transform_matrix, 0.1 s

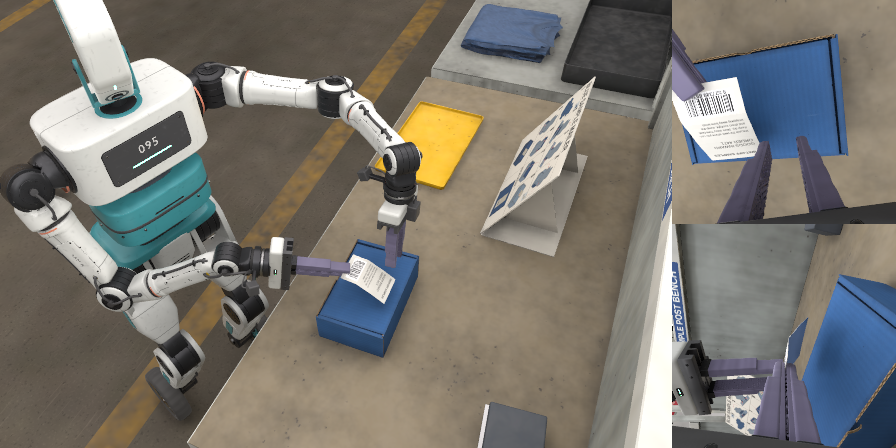R 562 167 160, 72 68 -17, -13 -12 -98, 0. L 611 276 146, 6 -17 -98, -36 91 -18, 30. Base. Camera 1181 -374 1187, -52 44 -73, 70 71 -7
right matrix: 0.688 -0.125 0.715 0.562 -0.726 -0.120 0.677 0.167 0.001 -0.985 -0.173 0.160; gripper: 0.000
left matrix: -0.930 -0.362 0.065 0.611 -0.367 0.915 -0.169 0.276 0.002 -0.181 -0.984 0.146; gripper: 0.030
base: 0.000 0.000 0.000

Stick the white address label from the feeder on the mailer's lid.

right matrix: 0.693 -0.125 0.710 0.562 -0.721 -0.121 0.682 0.167 0.001 -0.985 -0.174 0.160
left matrix: -0.930 -0.362 0.065 0.612 -0.368 0.915 -0.168 0.276 0.001 -0.180 -0.984 0.146
